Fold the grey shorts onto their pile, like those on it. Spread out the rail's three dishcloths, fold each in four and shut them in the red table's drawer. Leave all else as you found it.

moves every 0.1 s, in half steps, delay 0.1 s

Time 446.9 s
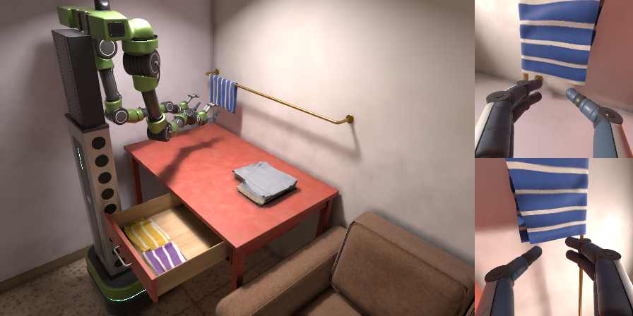C528 R472680745573468560475405479036t500473645i512526647m488526647e408667624 L438680786573468560525595521036t500527645i512474647m488474647e335671685

R499554498e501550502 L499554498e501550502
R499550496e501550502 L498548497e501550502
R499548496e501550502 L498546497e501550502
R500548497e501550502 L500548497e501550502
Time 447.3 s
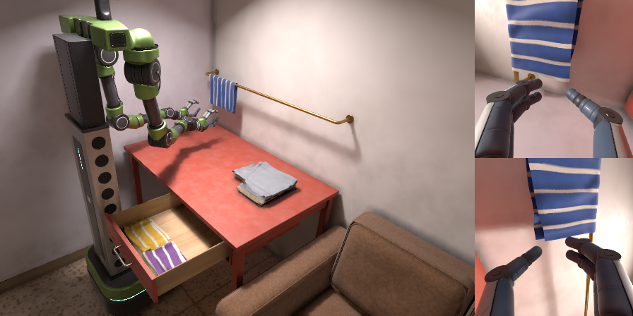C528 R472689745573468560475405479036t500473645i512526647m488526647e408674624 L438689786573468560525595521036t500527645i512474647m488474647e335678686

R499546498e501550502 L500548497e501550502
R499546498e501550502 L499548498e501550502
R499546498e501550502 L499544498e501550502
R500540497e500550500 L499538498e500550500
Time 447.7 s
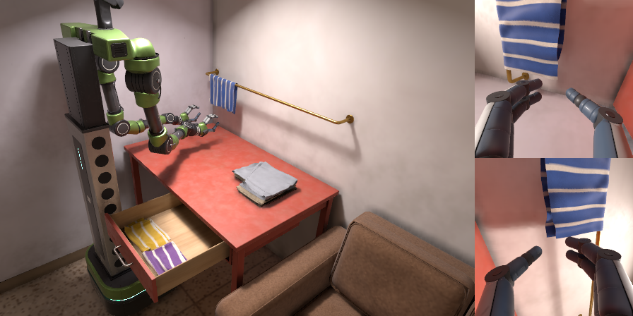C528 R472697745573468560475405479036t500473645i512526647m488526647e408683624 L438698786573468560525595521036t500527645i512474647m488474647e335687686

R500526497e500540500 L499526498e500540500
hold
hold
L500498497
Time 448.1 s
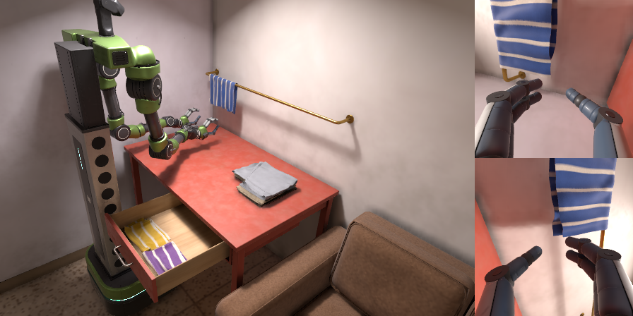C528 R472702745573468560475405479036t500473645i512526647m488526647e408690624 L438702786573468560525595521036t500527645i512474647m488474647e335694685

hold
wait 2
R504500502 L504500502
R509500505 L509500505
R518500514 L518500514
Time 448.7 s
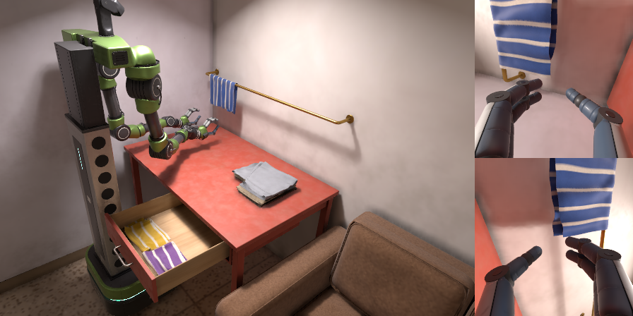C528 R473702745573468560475405479036t500473645i512526647m488526647e408690625 L438702787573468560525595521036t500527645i512474647m488474647e335694686

R527500522 L529500521
R536500527 L536500527
R542500531 L541502529
R543500530 L542502531
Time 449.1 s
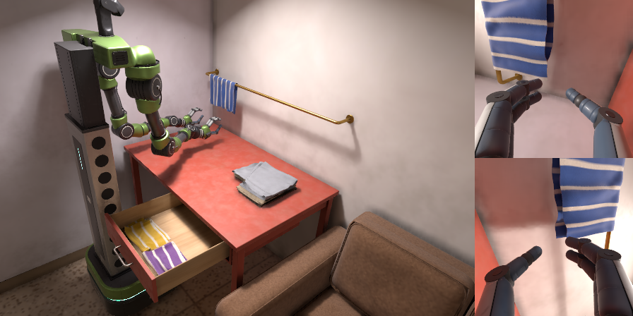C528 R478702749573467560475405479036t500473645i512526647m488526647e410689629 L443703791573467560525595521036t500527645i512474647m488474647e339694690

R542500531 L543500532
R539500531 L541500529
R536500527 L536500527
R526500520 L526502520
